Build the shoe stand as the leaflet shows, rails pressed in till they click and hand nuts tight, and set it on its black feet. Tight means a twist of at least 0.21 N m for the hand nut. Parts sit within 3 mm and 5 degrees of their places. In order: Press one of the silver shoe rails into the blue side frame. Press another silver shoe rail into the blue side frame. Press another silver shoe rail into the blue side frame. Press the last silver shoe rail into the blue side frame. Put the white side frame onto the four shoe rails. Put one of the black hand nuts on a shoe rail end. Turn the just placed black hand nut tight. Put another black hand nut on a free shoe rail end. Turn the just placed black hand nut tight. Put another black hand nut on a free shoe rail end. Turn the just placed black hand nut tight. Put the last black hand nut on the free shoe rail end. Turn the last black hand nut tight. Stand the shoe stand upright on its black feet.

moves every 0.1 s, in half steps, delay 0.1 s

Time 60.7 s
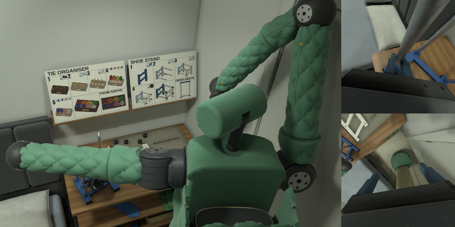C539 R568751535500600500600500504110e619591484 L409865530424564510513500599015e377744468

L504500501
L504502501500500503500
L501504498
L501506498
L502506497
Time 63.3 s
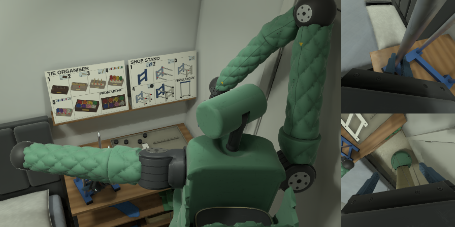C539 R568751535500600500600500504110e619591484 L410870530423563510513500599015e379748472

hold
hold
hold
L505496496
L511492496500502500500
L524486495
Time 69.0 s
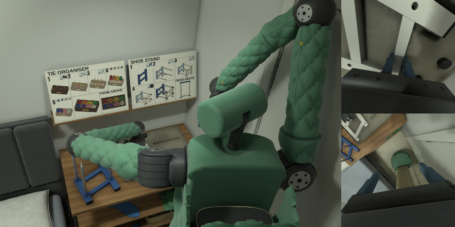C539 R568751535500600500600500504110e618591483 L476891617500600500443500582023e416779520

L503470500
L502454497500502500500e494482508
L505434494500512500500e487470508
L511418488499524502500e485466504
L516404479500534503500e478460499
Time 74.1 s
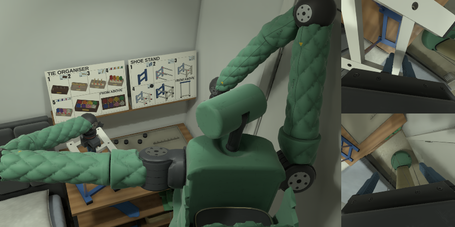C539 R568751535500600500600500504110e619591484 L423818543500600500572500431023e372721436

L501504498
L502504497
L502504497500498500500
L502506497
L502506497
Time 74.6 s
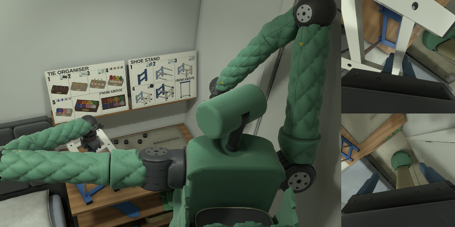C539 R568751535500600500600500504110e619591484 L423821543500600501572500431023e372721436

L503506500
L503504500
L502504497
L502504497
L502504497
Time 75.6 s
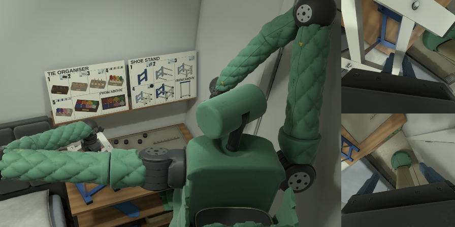C539 R568751535500600500600500504110e619591484 L423826543500600501572500431023e372722438

L495496494
L487496490
L478496489
L477496488502500501500
L481496488
L489496492
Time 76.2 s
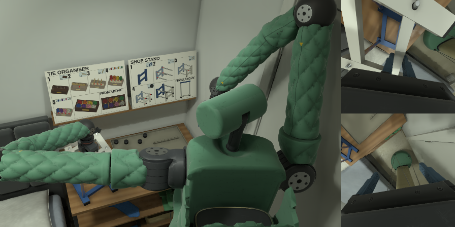C539 R568751535500600500600500504110e619591484 L419826541500600501572501430023e372720434

L495496496
hold
hold
hold
L501498498500500500523
hold
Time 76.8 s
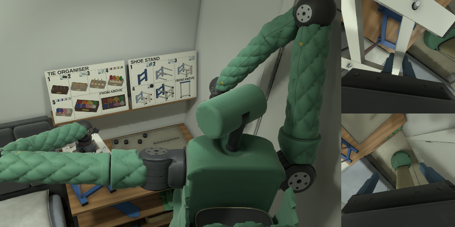C539 R568751535500600500600500504110e619591484 L417826540500600501572501430023e372720433

hold
hold
hold
hold
L504494498
L502488497
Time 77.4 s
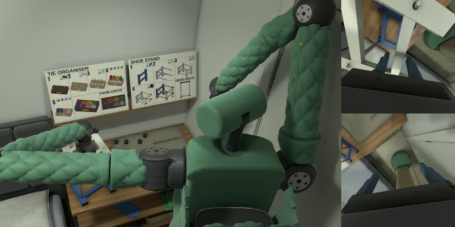C539 R568751535500600500600500504110e619591484 L417826540500600501572500430046e372720434

L502478497
L502462497e499502494
L512450504503494500500e500504497
L530442517504484498500e498504509
L550454537507472498500
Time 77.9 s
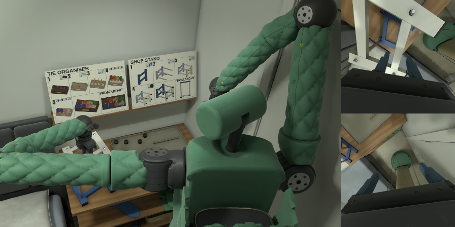C539 R568751534500600500600500504110e620591484 L420815542500600502576501435046e372719432

L571476558511460496500
L583500572512452494500
L589514581513448492500e503532602
L585524583514452495500e509528609
L583532587512452497500e515536616
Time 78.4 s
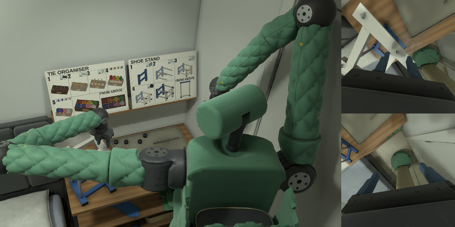C539 R568751535500600500600500504110e619591485 L441816563502599514596502473046e373726455

L574540585511454498500e523544617
L571546588513458500500e532548621
L569552591512460501500e539554622
L562558594510462503500e547558620
L557562595512464504497e554556615
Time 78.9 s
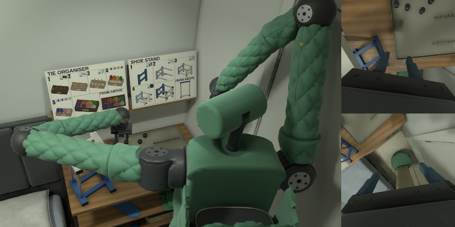C539 R568751535500600500600500504110e619591484 L460831588494597522599503513046e382739486

L553566597512468504497e559556609
L547566598511470506500e565558603
L542568594511472506500e570558597
L539570594511476506500
L537572598511478506500
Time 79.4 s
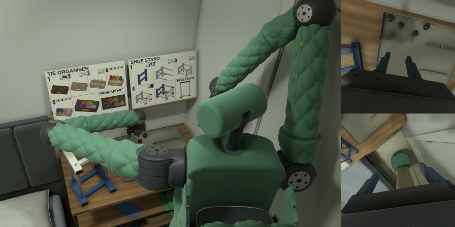C539 R568751535500600500600500504110e619591483 L473850616483594529591504540043e400755514

L532572594511480506500
L531574596510482503500e589560574
L528574593510484503500e593556569
L527572595510486503500e600554567
L524570588508488503500e602552561
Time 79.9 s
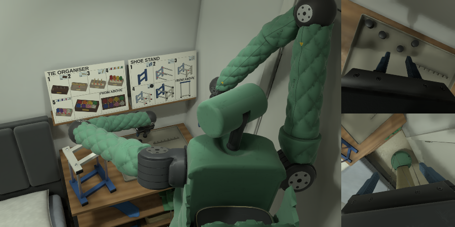C539 R568751535500600500600500504110e618591483 L481871642476591533583502556043e423769533

L518560576506492502500e596548552
L515550564504494501500e584542538
L510534547504496501500e570534530
L507522528503498500500e553524522
L500510513
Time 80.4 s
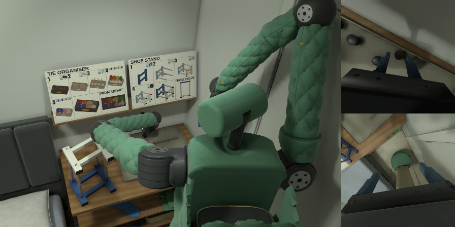C539 R568751535500600500600500504110e618591483 L486884658473590534580501560043e441777542

L499504504502500501500
hold
hold
hold
hold
L500508497
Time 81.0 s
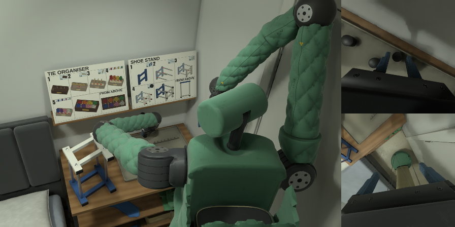C539 R568751535500600500600500504110e618591483 L485885659473590535580501560043e442778542

L498518499501500498500
L500520497
L501516498
L501508498
hold
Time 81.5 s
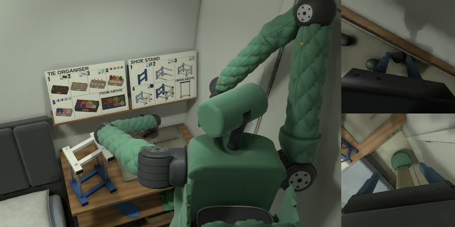C539 R568751535500600500600500504110e618591483 L485890659474590535580500560043e445781542

L502496497
L502496497500500500460
L501496496500500500460
L501496498500498500463
hold
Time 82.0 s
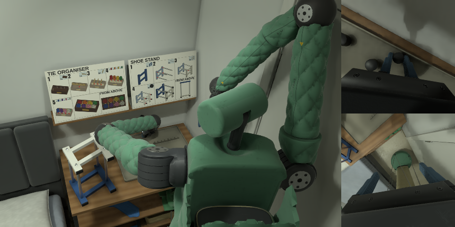C539 R568751535500600500600500504110e618590483 L485890659474590535580500561029e445781542

L502496497
hold
hold
hold
L501492498
L500484497
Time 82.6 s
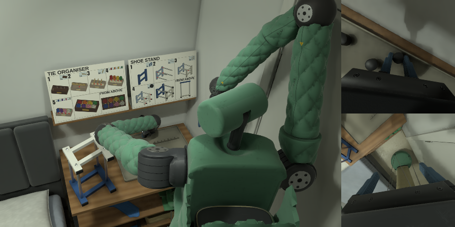C539 R568751535500600500600500504110e618591483 L485890659474590535579500561029e444781542

L497470490
L489458482503500500500e475482496
L475446464504500498500
L460436447506498495500
L449432434508498493500
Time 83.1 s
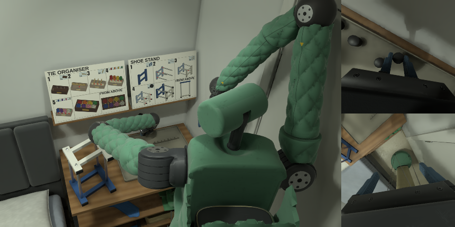C539 R568751535500600500600500504110e618591483 L481880654474589537579497561029e430775535

L442426424509498494500e407460438
L439422422509498494500
L439420422508498493500
L437420421506498495500
L439420422505498496500
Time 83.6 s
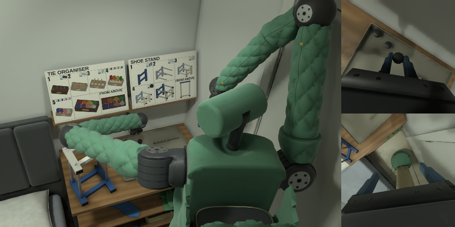C539 R568751535500600500600500504110e619591483 L464860634479587544577487562029e403762514

L437418423505498496500e430448420
L434416421e434442418
L434416421501500498500e441444416
L436416422e449446417
L435416424499500502500
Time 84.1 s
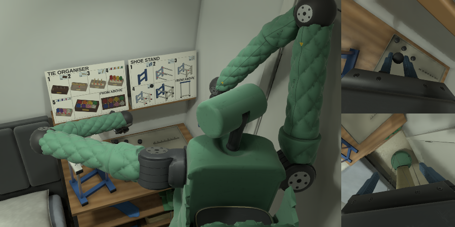C539 R568751535500600500600500504110e619591483 L446839613481586547576483562029e384746489

L435416427495502504500
L435416427492502504500
L435418429490502507500
L438424436487502508500
L446434445487502508500
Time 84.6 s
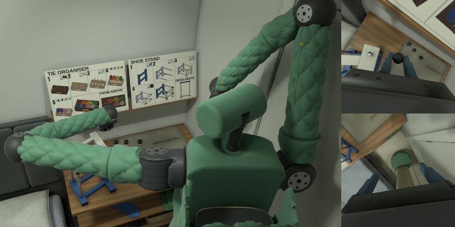C539 R568751535500600500600500504110e619591484 L428817593478588542578491562029e375732465

L457452458488502509500
L468470469490502507500
L483488482
L495500494
L501502498499500502500
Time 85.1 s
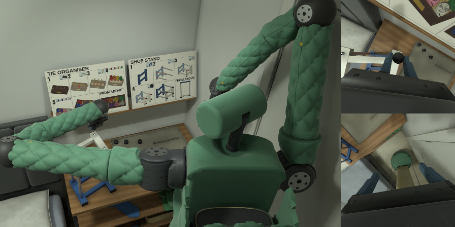C539 R568751535500600500600500504110e619591484 L418809585474590535579499561029e373729458

hold
hold
L502496497
hold
hold
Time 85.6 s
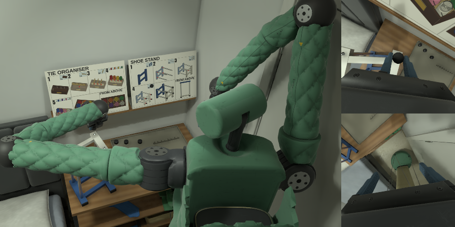C539 R568751535500600500600500504110e619591484 L418809585473590535579500561029e374729458

hold
hold
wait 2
L502500497
L502504497501500498500
L504508498
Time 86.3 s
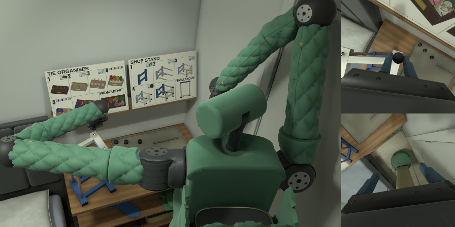C539 R568751535500600500600500504110e619591484 L418810585474590535579500561029e374729458

L503508500501500498500
L503508500
L502508497501500498500
L504508498
L504506498501500498500
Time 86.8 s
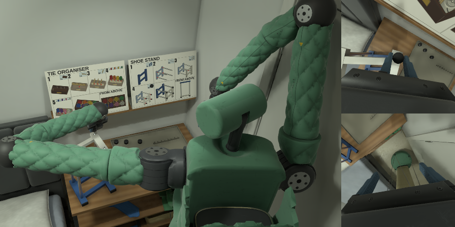C539 R568751535500600500600500504110e619591484 L418813585475590535579498561029e374730459

L504506498
L502506497
L502506497
L502506497
L502506497
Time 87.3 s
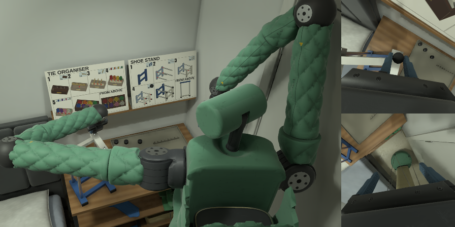C539 R568751535500600500600500504110e619591484 L419816585476590536579497561029e374730459

L501504498
L501504498
L504506498
L504506498
L501504498
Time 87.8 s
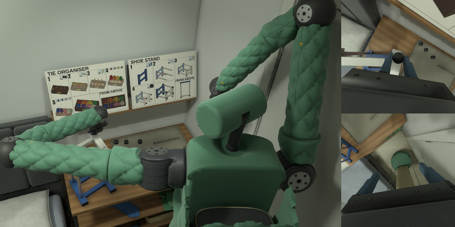C539 R568751535500600500600500504110e619591484 L419819585476590536579497561029e374731460

hold
hold
hold
L501496498500500500500
hold
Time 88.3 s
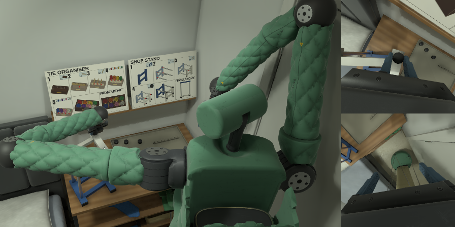C539 R568751535500600500600500504110e619591484 L419819585475590535579498561029e374731460

hold
hold
L502496497500500500511
hold
hold
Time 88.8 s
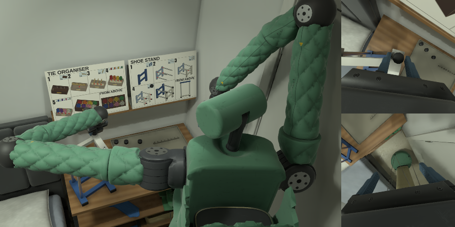C539 R568751535500600500600500504110e619591484 L418819585475590535579498561040e374731460

hold
hold
L504498498494500495500
L504502498486500489500
L504502498479500484500
L504500498473502482500
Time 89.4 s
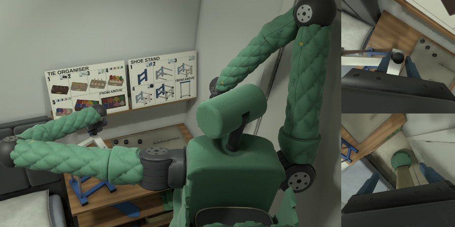C539 R568751535500600500600500504110e619591484 L419820585482595527579498561040e374732462

L502496497472502481500
L502494497473500480500
L505494496476500482500
L505494496478498486500
L502496497486468489500
